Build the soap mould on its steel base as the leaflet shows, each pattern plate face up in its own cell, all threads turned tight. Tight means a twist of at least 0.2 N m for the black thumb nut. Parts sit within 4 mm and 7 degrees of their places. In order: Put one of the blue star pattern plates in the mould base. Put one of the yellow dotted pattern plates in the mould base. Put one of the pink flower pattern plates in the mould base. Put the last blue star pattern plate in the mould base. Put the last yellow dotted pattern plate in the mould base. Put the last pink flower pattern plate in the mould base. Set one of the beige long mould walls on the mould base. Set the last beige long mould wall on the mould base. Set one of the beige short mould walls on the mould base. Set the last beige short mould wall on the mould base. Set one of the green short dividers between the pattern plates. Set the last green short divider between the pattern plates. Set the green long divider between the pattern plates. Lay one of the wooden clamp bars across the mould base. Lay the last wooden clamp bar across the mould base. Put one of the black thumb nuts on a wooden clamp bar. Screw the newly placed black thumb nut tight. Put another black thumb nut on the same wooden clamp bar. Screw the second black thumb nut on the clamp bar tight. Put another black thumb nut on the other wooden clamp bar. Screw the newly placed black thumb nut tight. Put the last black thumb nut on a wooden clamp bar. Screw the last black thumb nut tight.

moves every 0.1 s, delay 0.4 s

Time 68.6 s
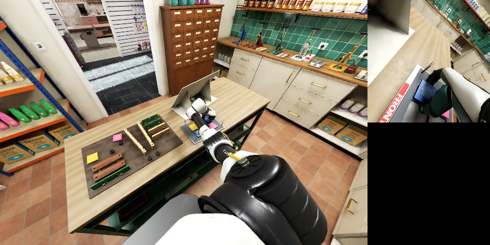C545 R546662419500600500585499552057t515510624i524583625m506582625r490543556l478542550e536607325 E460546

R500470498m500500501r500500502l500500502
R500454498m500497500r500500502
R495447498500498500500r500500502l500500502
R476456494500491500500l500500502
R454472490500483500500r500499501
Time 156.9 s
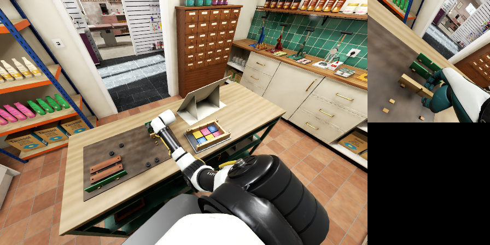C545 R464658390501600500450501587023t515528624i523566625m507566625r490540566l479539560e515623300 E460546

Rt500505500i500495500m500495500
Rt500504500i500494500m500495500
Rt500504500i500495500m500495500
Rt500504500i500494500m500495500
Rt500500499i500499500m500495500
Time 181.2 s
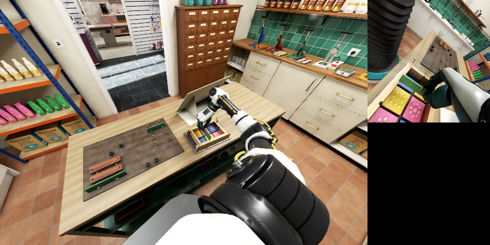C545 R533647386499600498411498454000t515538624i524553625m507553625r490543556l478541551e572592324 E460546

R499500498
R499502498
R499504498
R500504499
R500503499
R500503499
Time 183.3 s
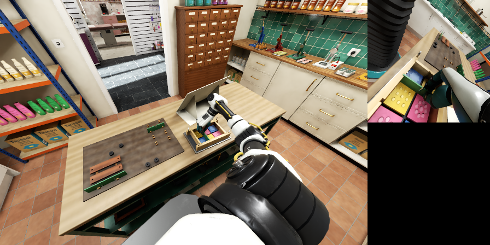C545 R533657386499600498411498454000t515539624i524553625m507553625r490543556l478541551e567597324 E460546

Rt500499500i500499500m500499500
Rt500498500i500502500m500502500
Rt500496500i500504500m500504500
Rt500493500i500510500m500510500r500499502l500499502
Ri500508500r500497503l500499504
Rt500498500i500505500m500505500r500499505l500499503
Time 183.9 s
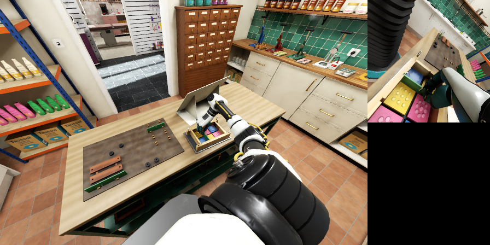C545 R533657386499600498411498454001t516537624i524554626m507553625r490543556l478541551e567597324 E460546

Ri500501500r500499503l501499505
R499490498t500501500r500500502
R500476499r500500502l501499504
R494462500500504500500r500500502l500500502
R483457502500510500500r500500502
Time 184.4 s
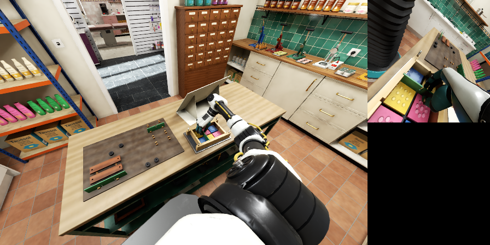C545 R533658386499600498411498454017t515531624i524563625m507563625r490541560l478540555e566597324 E460546

R479464502500512500500r500500502l500500501
R485480501r500500502
Rr500500502
hold
hold
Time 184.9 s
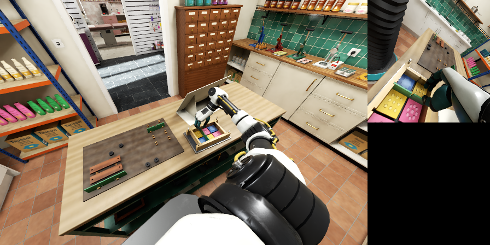C545 R529644387499600499408498461016t515531624i524563625m507563625r490541563l478539559e572592324 E460546

R476498504500514500500
R451498510501528499500
R436498512501536499500
R434498513501537500500
R435498513501537500500
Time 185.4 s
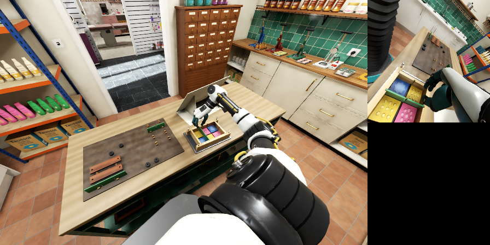C545 R524641388499600499405498470016t515531624i524563625m507563625r490541565l478539560e573591324 E460546

R434498514501538500500
R434498513501537500500
R434498513501538499500
R434499513501538499500
R435500513501537499500
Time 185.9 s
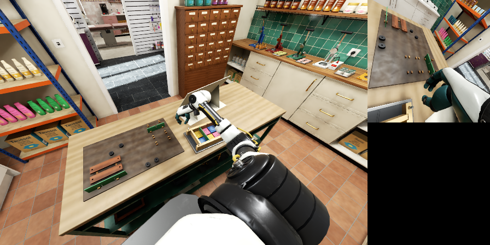C545 R497641394499600499403500525016t515531624i524563625m507563625r490541566l478539560e560604321 E460546

R443508511501532499500
R456517508501525499500
R475523503501515499500
R490523500
R499515499
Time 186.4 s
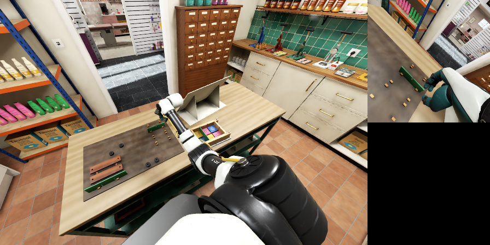C545 R466642401499600499436500577016t515531624i524563625m507563625r490541566l478539560e520615315 E460546

hold
hold
hold
hold
hold
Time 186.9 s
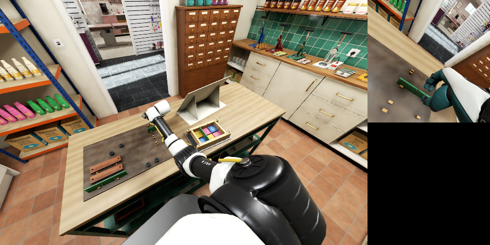C545 R457652403500600500451500587016t515531624i524563625m507563625r490541566l478539560e506613312 E460546

hold
hold
hold
R501498499
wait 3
R499506499
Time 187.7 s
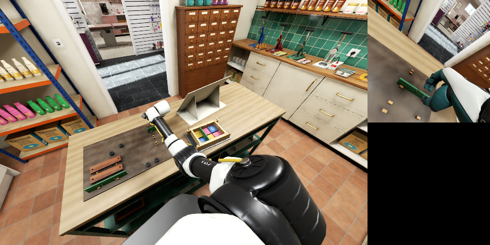C545 R457652403500600500451500587016t515531624i524563625m507563625r490541566l478539560e506613312 E460546

R499514499
R499518498
R499514498
R500508498
hold
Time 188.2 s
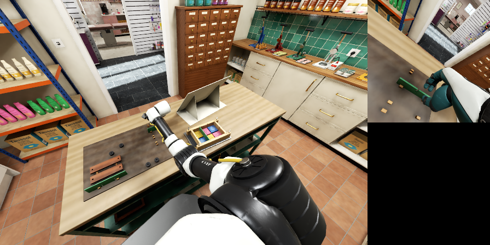C545 R457654403500600500451500587016t515531624i524563625m507563625r490541566l478539560e506613312 E460546

hold
Rt500504500i500495500m500495500
hold
Ri500494500m500495500
Rt500503500i500494500m500495500
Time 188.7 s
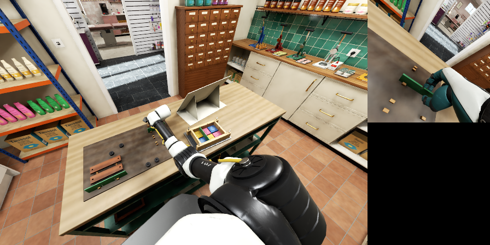C545 R457659403500600500451500587016t515531624i524563625m507563625r490541566l478539560e506614311 E460546

Rt500503500i500494500m500495500
Rt499503501i500494500m500495500
Rt499500500i499498499m500498500
Rt500505498i499497498m499498498l500500499
Rt501510496i498495497m499496497r500500497l501500497
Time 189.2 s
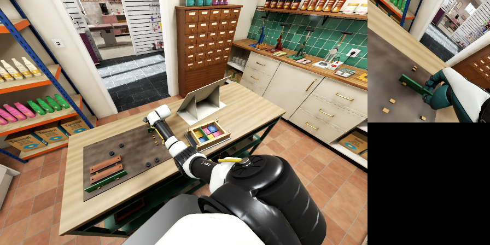C545 R457659403500600500451500587003t516536624i524554626m507555625r490541566l478539560e506614311 E460546

Rt502514495i499495497m499495497
Ri499496497m500496498r500500497l501501497
Rr500500497l501500497
Rt501512496i498494497l500500498
Rt501511496r500500497l500500498
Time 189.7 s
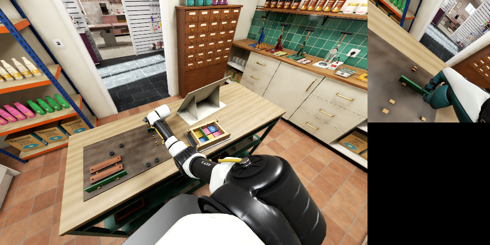C545 R457659403500600500451500587000t515537624i523551626m506552624r490541564l479539558e506614311 E460546

R499498499
Rr500501497l500501498
hold
hold
R500488498r499501498l500501498
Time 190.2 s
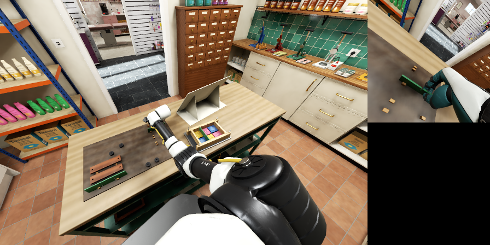C545 R457659403500600500451500587000t515538624i523553626m507553625r490541560l479540554e506614311 E460546

R500476498
R500459499
R502451499500499500500
R513450498500494500500
R528458496500487500500
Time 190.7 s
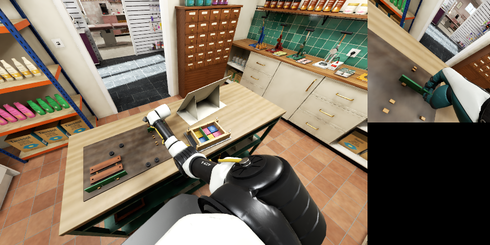C545 R457657403500600500451500587000t515538624i523553626m507553625r490542557l478541552e506614311 E460546

R548474494500478500500
R563488493500470500500
R570498491499467500500
R572498490499466500500
R570498490499466500500
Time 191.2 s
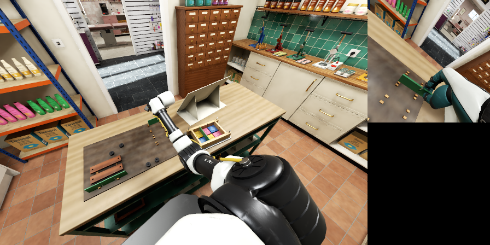C545 R464636402500600501441500581000t515538624i523553626m507553625r490542556l478541551e511613315 E460546

R569498490500466500500
R570498491499466501500
R570498491499467501500
R571498492499467501500
R569498491500468501500
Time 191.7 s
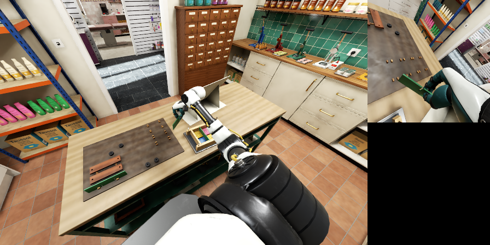C545 R497635398501600501407501538000t515538624i523553626m507553625r490542556l478541551e551607322 E460546

R565498492500469501500
R557498493500473500500
R543498494499479500500
R530499495499486499500
R516499496499492499500
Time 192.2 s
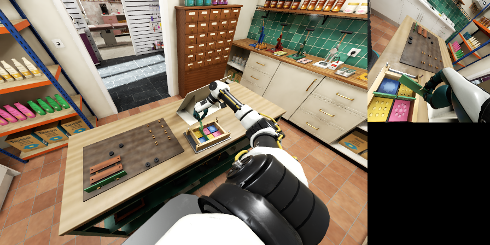C545 R530635394500600501402500483000t515538624i523553626m507553625r490542556l478541551e575587325 E460546

hold
hold
hold
hold
R500509498500500501500
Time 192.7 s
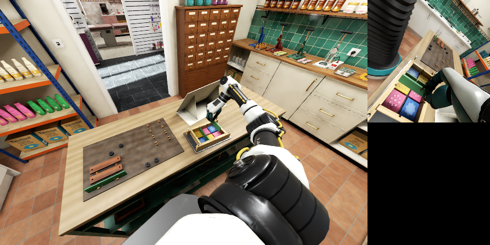C545 R547635393500600500410500456000t515538624i523553626m507553625r490542556l478541551e575583328 E460546

R500519498501500503500
R500523498i499493497m499497499r500501500
R500518498500500502500
R499510498500499502500
hold
R499498498501500500500
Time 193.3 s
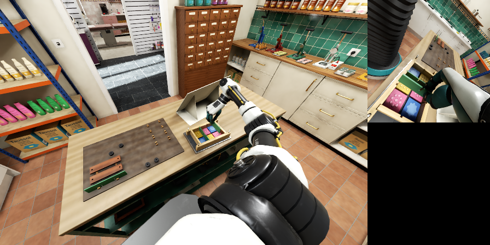C545 R547640393498600500410498456000t515538624i523553626m507553625r490542556l478541551e573586328 E460546

hold
hold
hold
hold
hold
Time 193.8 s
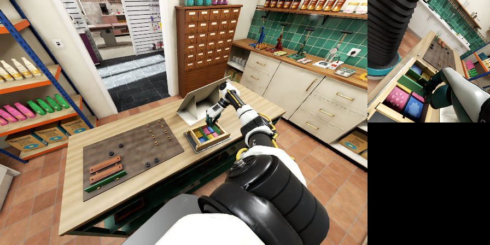C545 R547645392496600500410496456000t515539623i524552625m506554625r490543556l478541551e571587328 E460546

hold
hold
R499498498
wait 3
R499498498500501501500t501510497m500495498
R499499498500501502500
R500499498500502502500
R500499499500502502500
hold
R500500499500501501500
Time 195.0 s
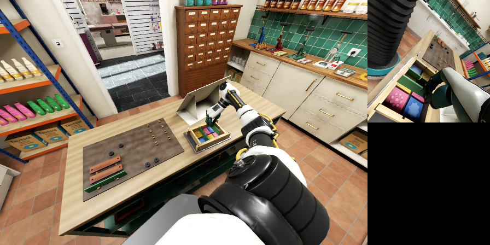C545 R547645393495600500410495457000t515538624i524552625m506554625r490543556l478541551e572587328 E460546

R499501498
R499503498
R499503498
R499503498
R500502498
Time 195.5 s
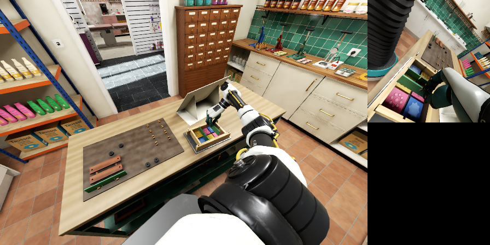C545 R547645393492600500409493459000t515538624i524552625m506554625r490543556l478541551e572587328 E460546

R500501498
hold
hold
hold
hold
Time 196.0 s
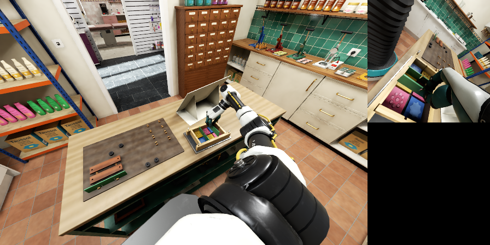C545 R547648393492600500409493459000t515538624i524552625m506554625r490543556l478541551e570588328 E460546

hold
R500499497
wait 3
R500494497
R500489497
R500487497
R499488498
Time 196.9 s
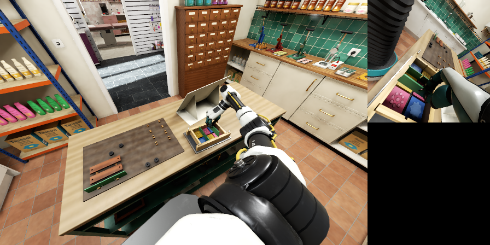C545 R547648393492600500409493459000t515538624i524552625m506554625r490543556l478541551e571588328 E460546

hold
hold
Rt502510496i498493497m500495497
hold
hold
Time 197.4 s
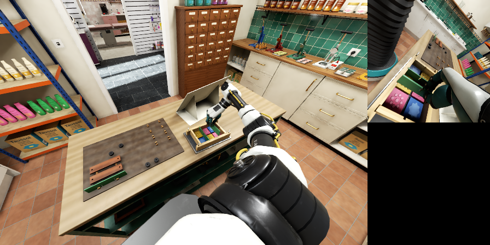C545 R547644393492600500409493459000t515538624i524552625m506554625r490543556l478541551e573586327 E460546

hold
R499498498501501501500
R499499498
R500499498502502501500
R499499498502502501500
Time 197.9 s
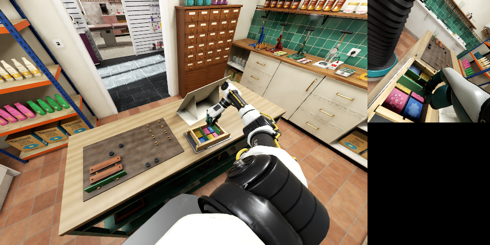C545 R547644393492600500409493459000t515538623i524552625m507553625r490543556l478541551e573586327 E460546

R500500498503501501500
R499500499502501501500
R500501499
R499502499
R499503498
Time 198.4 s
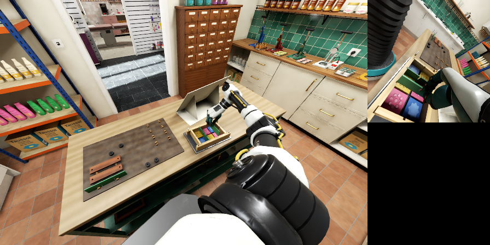C545 R546645393491600503408493461000t515538623i524552625m507553625r490543556l478541551e575585326 E460546

R499503498
R499503498
R499502498
hold
hold
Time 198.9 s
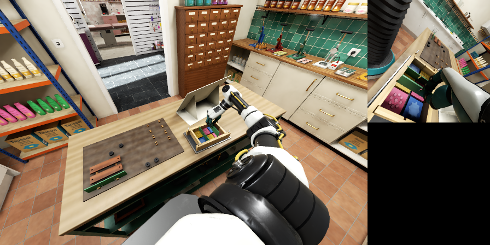C545 R547647393490599504408492461000t515538623i524552625m507553625r490543556l478541551e576586325 E460546

hold
R499499498
R499501498
R499503498
R500504498
R500504498t503510497
R499504498
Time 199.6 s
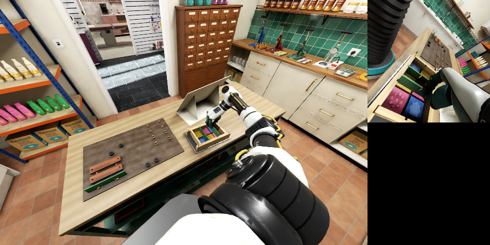C545 R546648393490599504408492461000t515538623i524552625m507553625r490543556l478541551e575587326 E460546

R499503498
R499503498
R499503498
R499504498
R500504499
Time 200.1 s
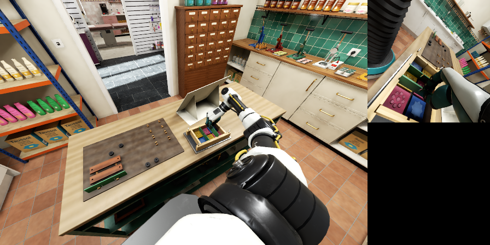C545 R547651393490599504408492461000t516538623i524552625m507553625r490543556l478541551e574588326 E460546

R500504498
R499503498
R499503498
R499503498
R499504498
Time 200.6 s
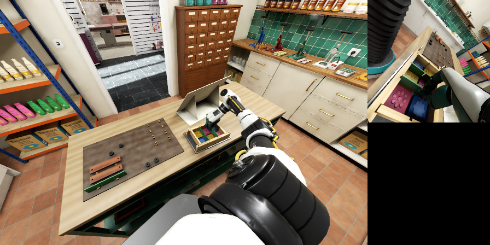C545 R547654393490599504408492461000t516538624i524552625m507553625r490543556l478541551e571590326 E460546

R499502498
R499500498
hold
hold
Rt501505498i499497499m499498499
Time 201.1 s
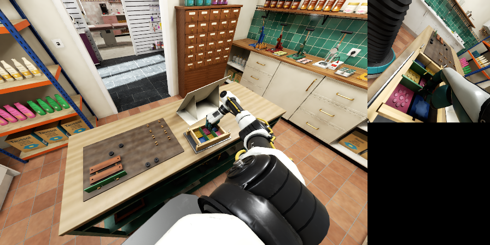C545 R546657393490599504408492461000t516538624i524552625m507553625r490543556l478541551e569591327 E460546

Rt500499500i500499500m500499500
Rt500498500i500502500m500502500
Rt500496500i500504500m501504500
Rt500494500i501510499m500509499r500499502l500499501
Ri500509500m500507500r500498504l501497503
Rt500498500i499506500r500499503l501498505
Rt500500501r500499506
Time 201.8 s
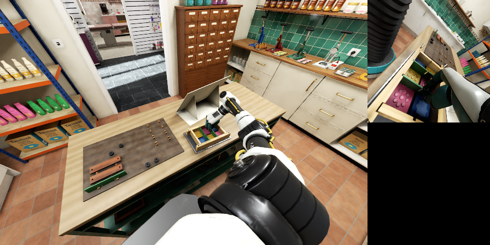C545 R546657393490599504408492461002t515536624i524553626m507554625r490543556l478541551e569591327 E460546

R500491498l500500502
R500478498r500499505l500500502
R495464499500503499500r500500502
R486456499500509499500r500500502l501500502
R471463498499517498500m499500500
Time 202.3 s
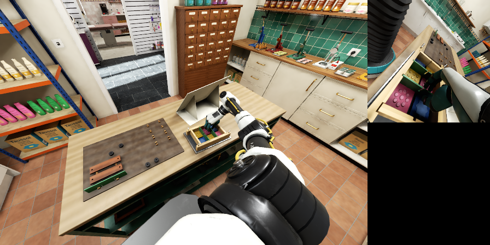C545 R546657393490599504408492461016t515531624i524563625m507562625r490541561l479539555e569591327 E460546

R457479497498526498500l500500502
R445493497497532498500
R442498497497534498500
R442499497498534498500
R442499495498534499500
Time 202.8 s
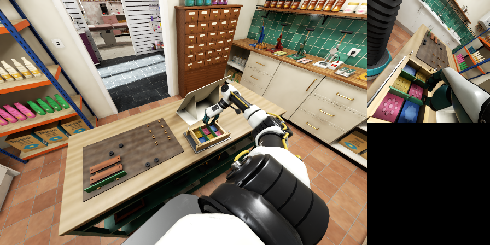C545 R539642393493600505403495476016t515531625i523563625m506562625r490540566l479539558e583581322 E460546

R442499493499535500500
R443498491499535500500
R445498489499535500500
R446498487499535500500
R447499486500534499500
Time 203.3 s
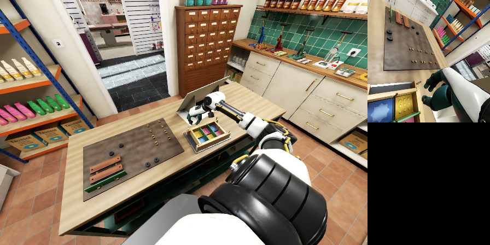C545 R515641391499600502404499527016t515531625i523563625m506562625r490540566l478539559e581590318 E460546

R447499484500534499500
R448498483500533499500
R449498481499533499500
R455499482499529499500
R464499485500523499500
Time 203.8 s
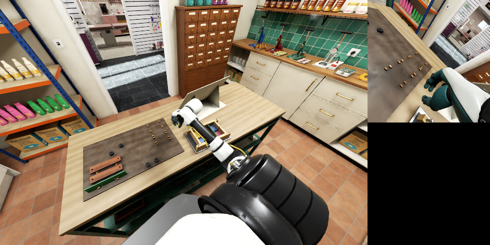C545 R489641386499600500435499576016t515531625i523563625m506562625r490540566l478539559e550619307 E460546

R476499490500515498500
R488498495500507499500
hold
hold
hold
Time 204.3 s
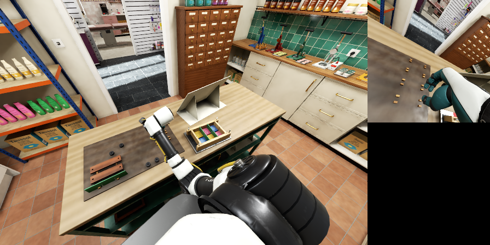C545 R467641379499600500480500598016t515531625i523563625m506562625r490540566l478539559e509625292 E460546

hold
B499501502
B496507509
B491517521
R499497496 B486527533
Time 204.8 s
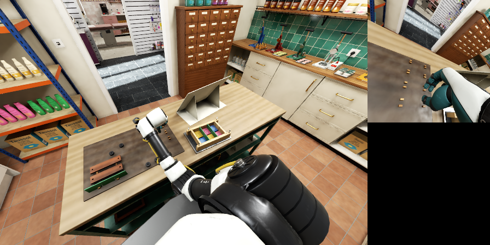C545 R464641378499600500486500599016t515531625i523563625m506562625r490540566l478539559e504624290 E460546

B481535544
B477542552
B474546558
B474547559
B474546559
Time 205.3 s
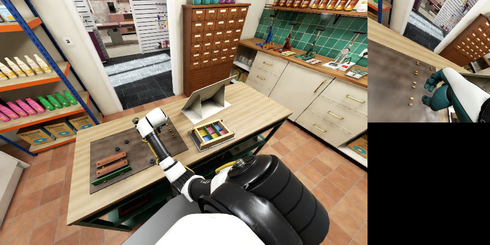C545 R463641376499600499486501599016t515531625i523563625m506562625r490540566l478539559e503624287 E460546

B476542554
B478538548
B483530539
B489521527
R501500501500500500500 B494511514
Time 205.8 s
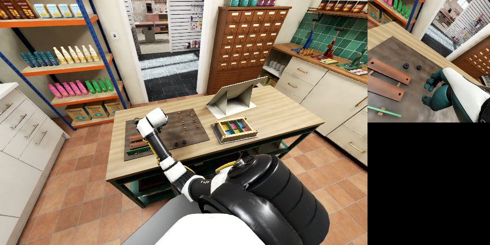C545 R465641378500600500486500599016t515531625i523563625m506562625r490540566l478539559e504624289 E460546

hold
hold
hold
hold
hold
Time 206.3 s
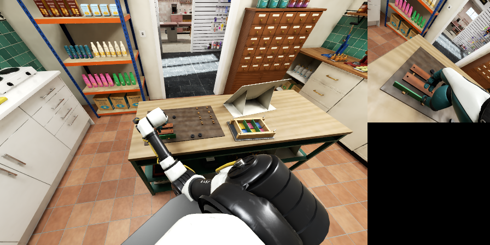C545 R465640379500600500486500599016t515531625i523563625m506562625r490540566l478539559e505624292 E460546

R499509497
R500521499
R501528500
R501521501
R500512500
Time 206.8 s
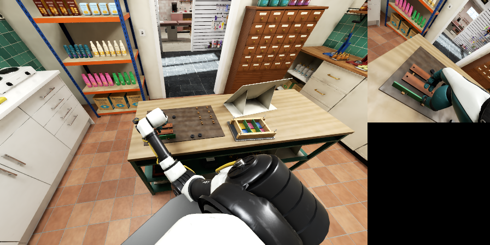C545 R464641377500600500486500599016t515531625i523563625m506562625r490540566l478539559e504624290 E460546

hold
R499499498
hold
hold
hold
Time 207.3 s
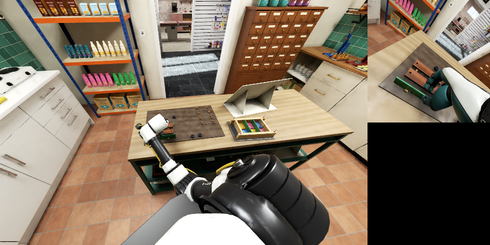C545 R465651378500600500486500599016t515531625i523563625m506562625r490540566l478539559e507626288 E460546

hold
R500498499
R500498500
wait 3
R500507499
R500515499
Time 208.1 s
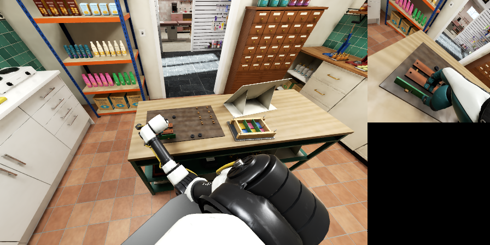C545 R465651378500600500486500599016t515531625i523563625m506562625r490540566l478539559e507626288 E460546

R501519499501499499500
R500514499
R500508499
hold
R500499499
Rt500506499i500496500m500496500
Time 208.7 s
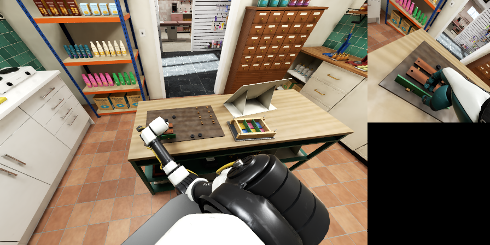C545 R465656378500600500486500599016t515531625i523563625m506562625r490540566l478539559e508626287 E460546

hold
Rt500505500i500496500m500496500
Rt500503500i500496500m500496500
Rt500503500i500496500m500496500
Rt500504500i500495500m500496500
